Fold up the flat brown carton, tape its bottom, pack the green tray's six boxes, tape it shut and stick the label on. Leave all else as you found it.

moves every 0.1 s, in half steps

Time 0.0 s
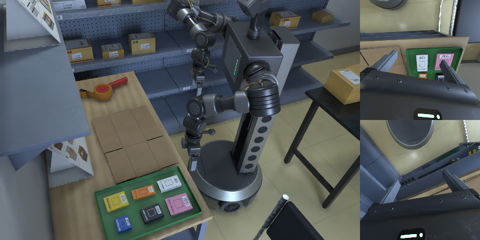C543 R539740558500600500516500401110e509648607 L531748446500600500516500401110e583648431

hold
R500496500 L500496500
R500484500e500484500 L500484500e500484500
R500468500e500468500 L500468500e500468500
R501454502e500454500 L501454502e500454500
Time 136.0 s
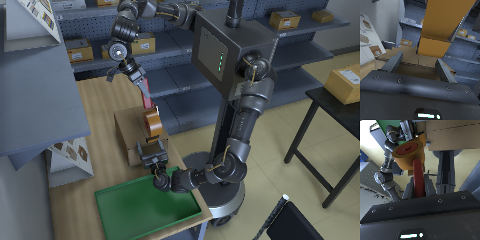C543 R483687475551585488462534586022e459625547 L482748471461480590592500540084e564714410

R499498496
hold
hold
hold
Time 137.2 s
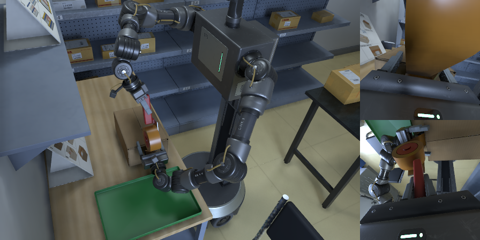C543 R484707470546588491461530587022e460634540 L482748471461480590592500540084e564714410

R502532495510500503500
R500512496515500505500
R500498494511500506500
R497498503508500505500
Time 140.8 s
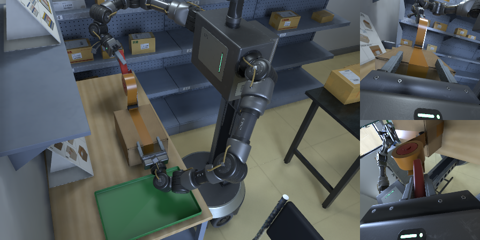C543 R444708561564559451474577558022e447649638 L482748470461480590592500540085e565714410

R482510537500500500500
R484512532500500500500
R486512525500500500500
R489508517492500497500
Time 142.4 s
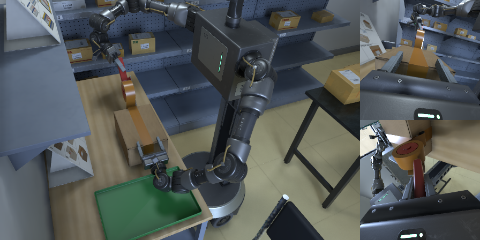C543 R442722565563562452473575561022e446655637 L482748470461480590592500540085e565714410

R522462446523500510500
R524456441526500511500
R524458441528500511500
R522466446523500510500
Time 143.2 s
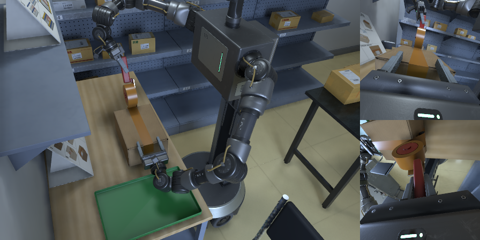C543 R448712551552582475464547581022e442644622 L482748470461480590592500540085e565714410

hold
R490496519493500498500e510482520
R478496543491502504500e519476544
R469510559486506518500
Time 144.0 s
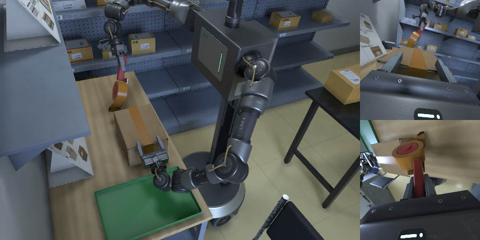C543 R440722567519587454454550574022e454648649 L482745469460481590592500540085e566712408

R479574557466512550500 L509460495487500494460
R480580564468512549500 L511470500479500491460
R477586569468512551500 L510480505474500489465
R473588575474512553500 L511488506469500486500
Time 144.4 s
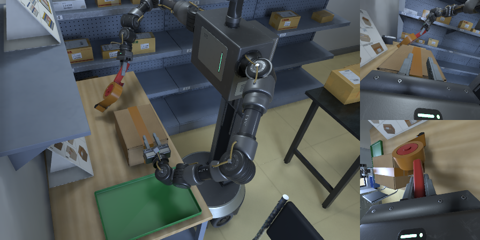C543 R436737577490577437445549568022e473660671 L484740469459494591591500541036e567700400

R470586583479512556500 L513492506466500485500
R464580589486512559500 L515490505466502485500
R462576594493512560500 L516490502466502485500
R463574598501512562500 L514490503466502485500
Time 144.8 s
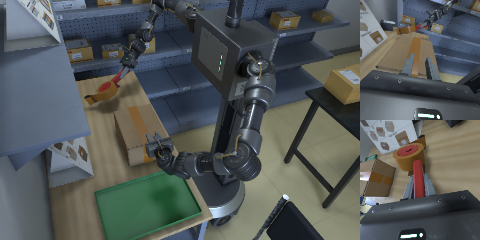C543 R427755596453556432434529569022e482665677 L487737471461523589591500541030e567685394

R464576595506510560500e469562471 L514490503464500486500
R470578583508508553500e468588461 L515490505466500485500e487430488
R475576561505506545500 L517490504466500485500e486434492
R481568529503502529500 L514490503466502485500
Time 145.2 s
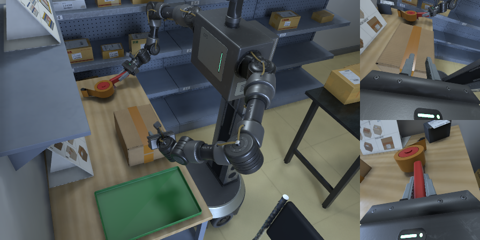C543 R421770612433540438433503574022e476680670 L489736472464546581591500541030e566672391

R484558502 L516488502466502485500
R486540491 L516488502466502485500
R493536492503500497528 L516490502466500485500
R499526496 L513490501466500485500
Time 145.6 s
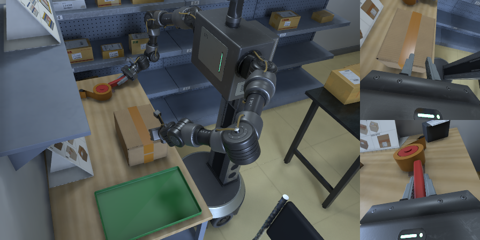C543 R419777611431536437433500574024e474692663 L493733472470567568591500541030e561660392

R499516498 L513490501470500488500
L509492501479500491500
L506496500
L504498499497500497500
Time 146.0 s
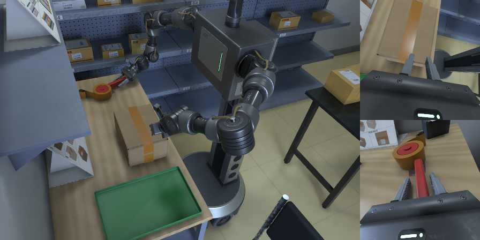C543 R418778611432538438433500574050e474692663 L494732472474576559591500541030e556653394

hold
hold
hold
hold
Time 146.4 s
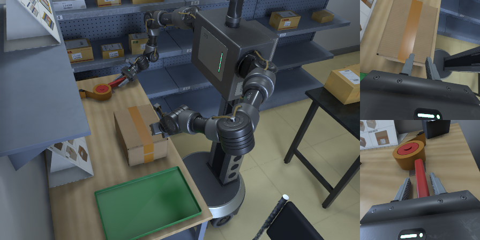C543 R418778611432539438433500574050e474691663 L494732472474577559591500541030e556653394

L500500500
R503500501
hold
R501500502
hold
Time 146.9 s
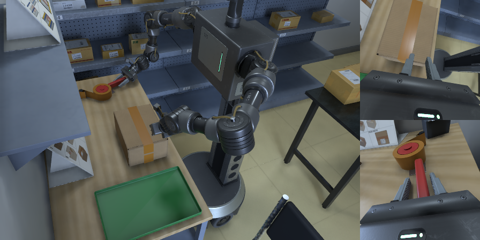C543 R419778611432539438433500574050e474692663 L494732472474577559591500541030e556653394

hold
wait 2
R500498500e501502504 L500498500e498494501
Re501502508 Le501496502
Re503502514 Le503504501
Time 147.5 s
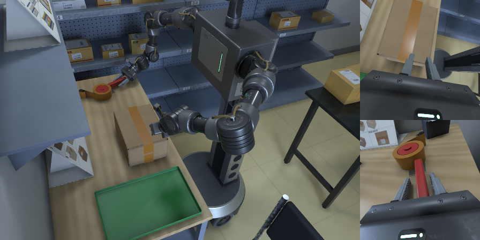C543 R419778611432539438433500574050e474692664 L494732472474577559591500541030e556652394

Re504502516 Le506512500
Re505502519 Le508512499
Re508504521 Le508514499
Re510506520 Le509514501
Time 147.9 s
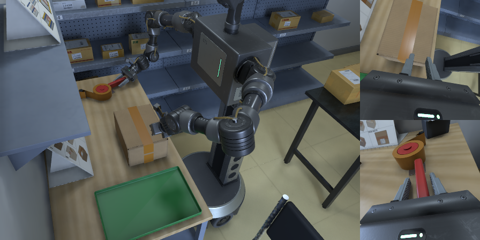C543 R419778611432539438433500574050e475692667 L494732472474577559591500541030e557655394

Re509506518 Le507512502
Re508506514 L500500500e507512502
R500500500 Le506510500
hold
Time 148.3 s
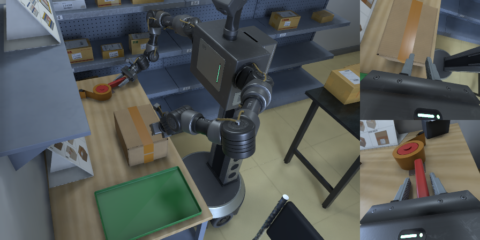C543 R419778611432539438433500574050e476693671 L494732472474577559591500541030e559657394

hold
hold
hold
R503486503
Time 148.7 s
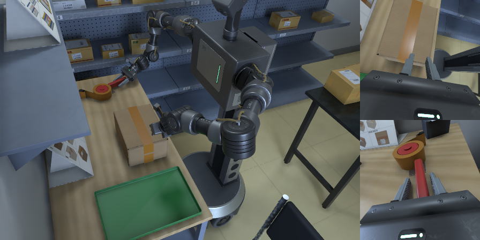C543 R419778611432539438433500574050e477693671 L494732472474577559591500541030e559657394

R507468506502498499500
R510444509503498497500
R507430508502500495486
R488432502493506488500
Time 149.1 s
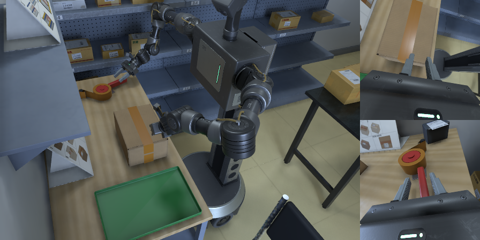C543 R420769613433541438432500574050e482684676 L494732472474577559591500541030e559657394

R462448496483512479500
R434470485473516470500
R417488479467520464500
R411496475464524463500
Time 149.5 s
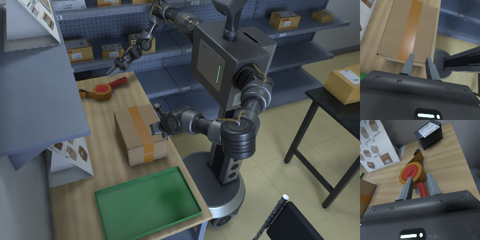C543 R406762610435543438445529578036e483681677 L494732472474577559591500541030e559657394

R409496475464526463500
R411494475464524463500
R409494475461524461500
R409496475462526463500
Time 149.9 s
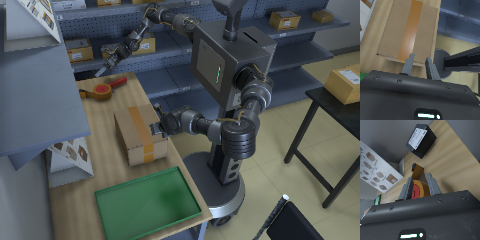C543 R388760605436544437470561574036e474685671 L494732472474577559591500541030e559657394

R409496475464526463500
R408496474464526463500
R411494475464524463500e449520445
R411496475464524463500e445520436
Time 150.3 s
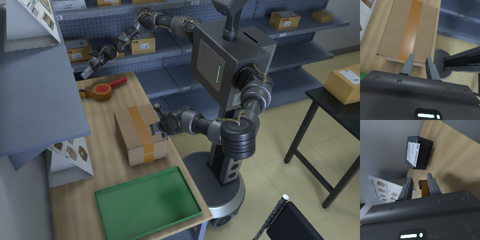C543 R370760599437545437501582558036e464690661 L494732472474577559591500541030e559657394

R411494475464524463500e450524433
R415494475465524464500e453530430
R426498480469522469500
R447498486479516478500
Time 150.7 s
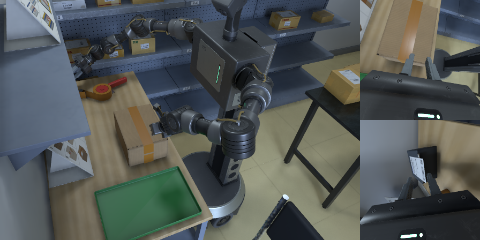C543 R354759595438545436528589536036e455695647 L494732472474577559591500541030e559657394

R473500491489510487500
R491498499
hold
hold
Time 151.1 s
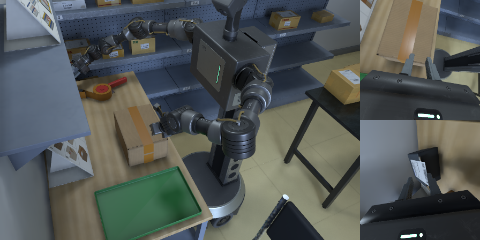C543 R352759594438545436532589532036e453697643 L494732472474577559591500541030e559657394

hold
hold
R500512496500498500500
R501524491500494500500
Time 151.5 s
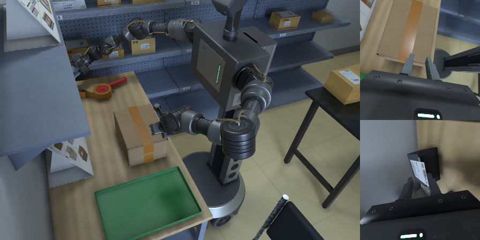C543 R352760594438545436532589533036e453698642 L494732472474577559591500541030e559657394

R497526486
R490518485
R486512482
R487506484500500500479
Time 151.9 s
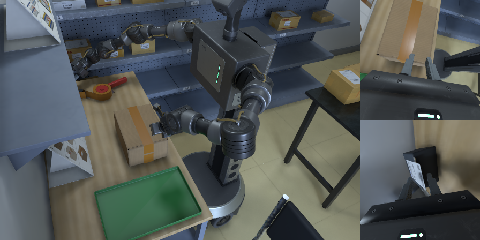C543 R350764590440545434531589533036e451702636 L494732472474577559591500541030e559657394

R491496488
R494490496501500502464
R498490501
hold
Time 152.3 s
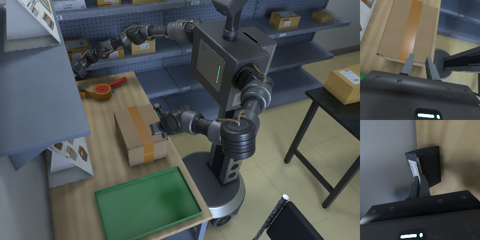C543 R349762589439545434530589533001e450702635 L494732472474577559591500541030e559657394

hold
R503498501
R507478506
R514454514
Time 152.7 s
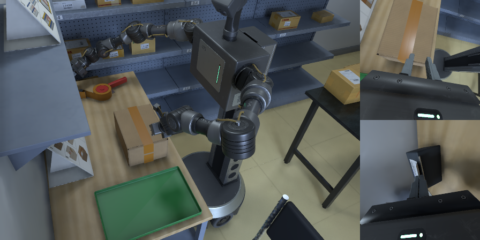C543 R349760590439545435531589533000e451700636 L494732472474577559591500541030e559657394

R525424525
R539412528500498500500
R560422505500490500500
R583446470499480498500
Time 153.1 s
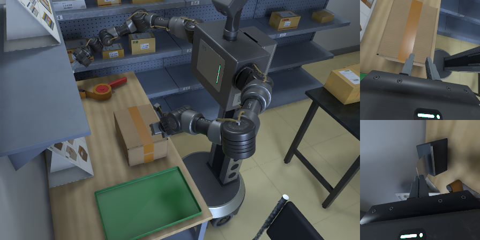C543 R356746594440545434530589534000e456688651 L494732472474577559591500541030e559657394

R600468437499472498500
R609480421498470501500e527474537
R612484413498468501500
R614484413497468499500
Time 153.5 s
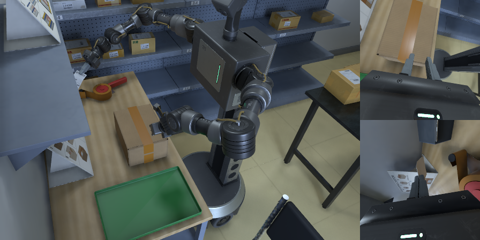C543 R380741578456545422522589539000e462683659 L494732472474577559591500541030e559657394

R614486413497468499500
R614486413498468501500
R613486415498468501500
R613486415497468499500
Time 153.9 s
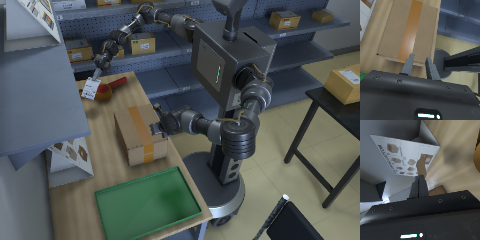C543 R403738561473544414513590542000e464682662 L494732472474577559591500541030e559657394

R615486415497470499500e489498489
R617486414498470501500e486494486
R616486416500468500500
R616488416500468500500
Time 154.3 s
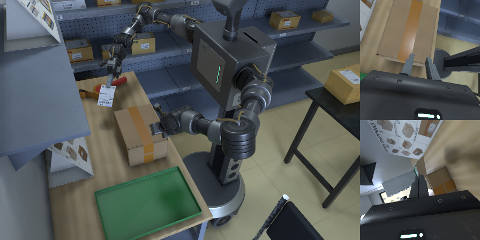C543 R426735544491543410505590543000e462681659 L494732472474577559591500541030e559657394

R614490419500468500500
R616490418500468500500
R613488422500468500500
R615490421502466499500e456502436
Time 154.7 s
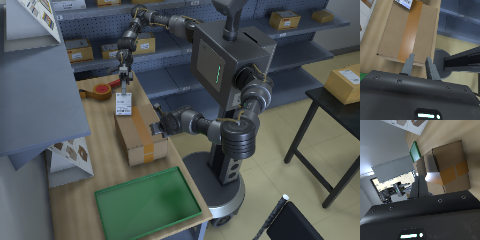C543 R449733529511543411495590543000e455683651 L494732472474577559591500541030e559657394

R615492421502466499500e452502422
R613492422503468501500e453502417
R607492426503470501500e456504410
R597494434503472501500e461504412
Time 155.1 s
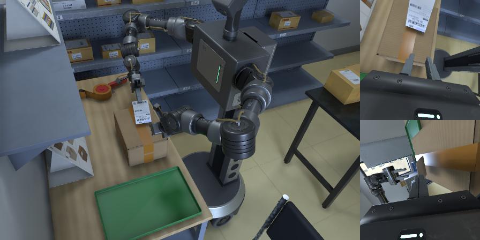C543 R471732513530545416485589543000e446683635 L494732472474577559591500541030e559657394

R569496456502480499500e475502435
R536496477500490500500
R512498493
hold
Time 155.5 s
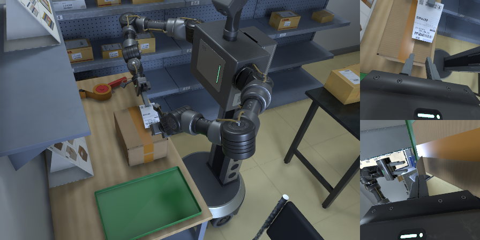C543 R478731509535546418482589542000e443684626 L494732472474577559591500541030e559657394

hold
hold
hold
hold
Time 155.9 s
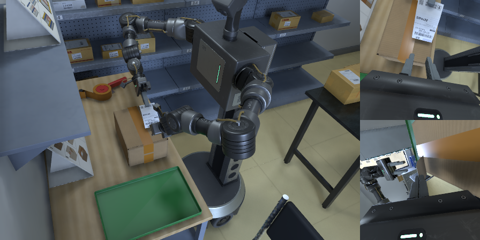C543 R478731509535545418482589542000e443684626 L494732472474577559591500541030e559657394

R499504503 L497504508493500498500
R499510503 L493508516487500494500
R498516505 L489512528479502491500
R496522506 L485516534472502487500
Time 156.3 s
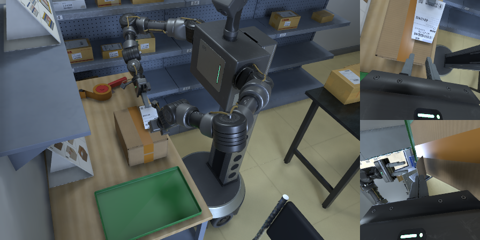C543 R478733509535546418482589542000e443685626 L493734475478583551592500540030e552654398

R496526506 L481520544462500485500
R497530508500498500500 L479522551456500481500
R497532508 L479524551454500481500
R495534508 L480526547457500483500
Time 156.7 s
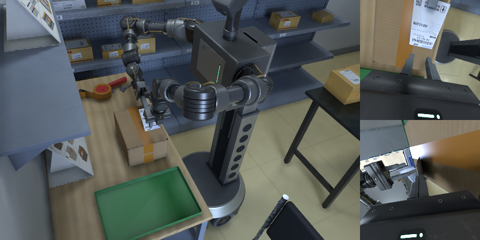C543 R477739510536545419482589542000e444688627 L488739485490596524592500540030e528644418

R497532508 L484530541464500486500
R498530507 L487532533470500488500
R498526505 L490534525477500490500e446500594
R498522505 L493532520482500492500
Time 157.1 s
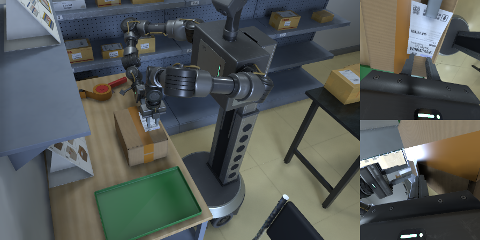C543 R476745512536545419482589542000e445692627 L486745491498600505592500540030e513642440

R498518505 L495532515487500494500
R499512503 L497528510490500497500
L500526504
R500500500500500500512 L500524500
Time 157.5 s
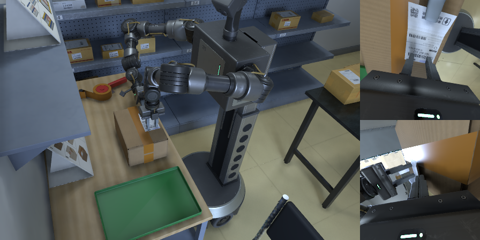C543 R476747512536545419482589542000e445693628 L485751493500600500592500540030e508645448

hold
hold
L499508498
R500500504
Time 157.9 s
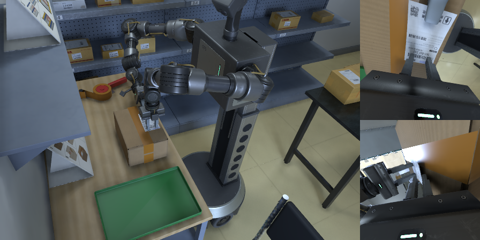C543 R476747512536545419482589541012e445693628 L485751493500600500592500540030e508646448

R493498516
R486494529e507482529
R480492538
R480490542500500500528 L500506500
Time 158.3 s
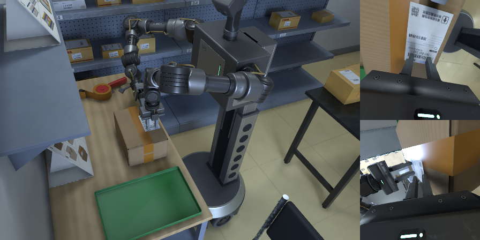C543 R474746518536545419482589542012e446691633 L485751493500600500592500540030e508646448

R476486554 L499498503
R472482567 L495490510
R469480574 L487488528
R470478576 L484494543
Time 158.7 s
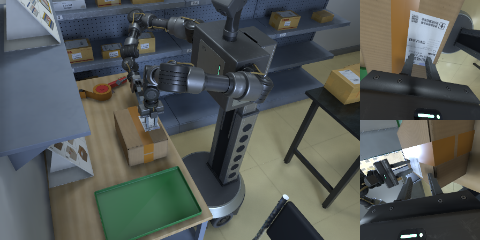C543 R468743532536545418482589542040e452686645 L483750496500600500592500540030e507646450

R469476574 L487506533
R468476572 L494516513
R467476571 L498514501
R469474570
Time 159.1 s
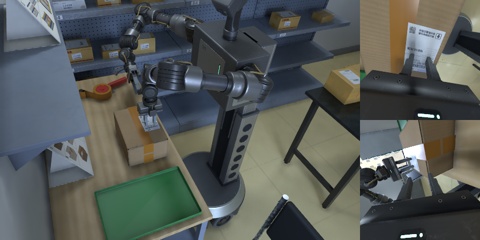C543 R461738547536545418482589542040e460681657 L482751500500600500592500540030e505647454

R470474572 L499498503
R469476570500500500500 L497490508
R479484545 L487488527
L484494541
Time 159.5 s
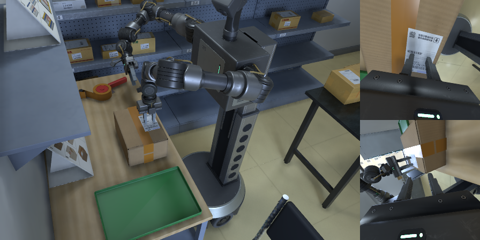C543 R457733558536545418482589541040e467678665 L481750503500600500592500540030e505647456

R500498500 L487508533
L494518513
L498516501
L500506500
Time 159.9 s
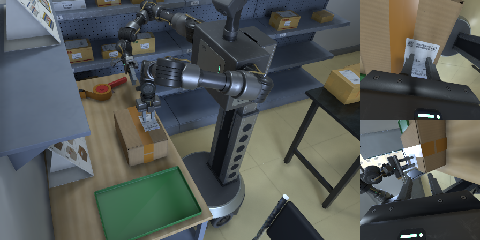C543 R457733558536545418482589541040e467678665 L479751506500600500592500540030e503648460

L499498503
L495490508
L487488527
L484494541
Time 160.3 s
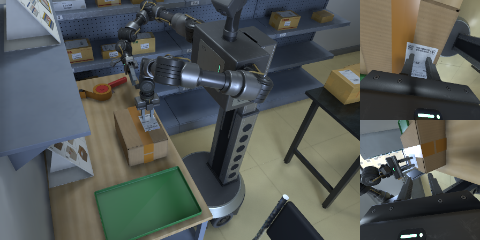C543 R456734558536545418482589542040e467678665 L478750508500600500592500540030e503648462

L490508534
L495516515
L498514501
L499504496
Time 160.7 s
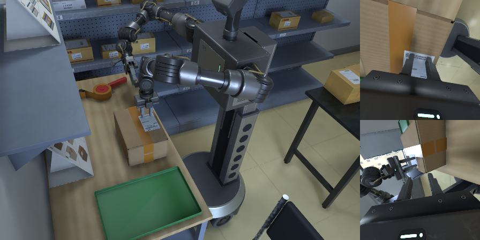C543 R457733558536545418482589541040e467678665 L477751513500600500592500540030e502649467

L501486491501500502500
L505462481503500501500
R500500500 L513438463510500505500e530450433
L525430443518500508500e546448392
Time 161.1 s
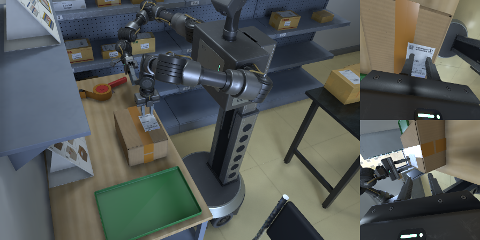C543 R456734558536545418482589541040e467678665 L478745510499600502592500540030e504644461

L535426424526500511500e567454358
Re497492499 L539432412528500511500
L540442405528500511500
L541452400528500511500
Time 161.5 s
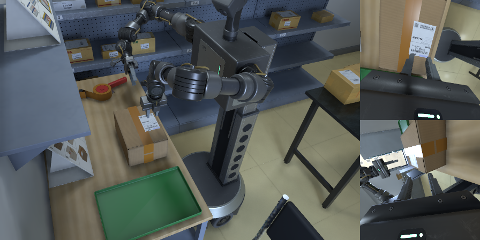C543 R456733558536545418482589541040e467677665 L485731493491598520592501540030e520637431

L546464396525502510500
L547470394525502510500
L544474399523500508500
L539478408522500507500e626526415
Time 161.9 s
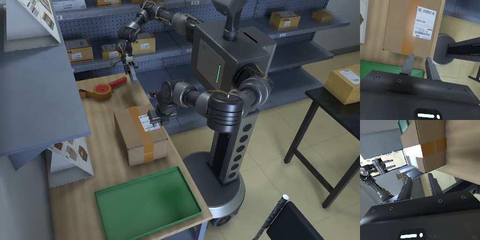C543 R457733558536545418482589542040e467677665 L495724470483591538592500540030e547642404

L527484438515500505500
L513492467508500503500
hold
L499500498
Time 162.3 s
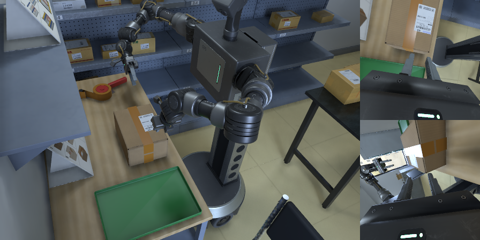C543 R456733558536545418482589542040e467677665 L498722464481588543592500540030e559644397

hold
hold
hold
hold
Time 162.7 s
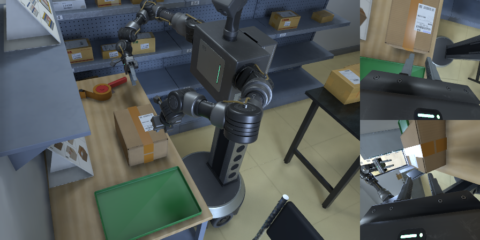C543 R457733558536545418482589542040e467677665 L498722464481588543592500540030e559644397

hold
hold
hold
hold
hold
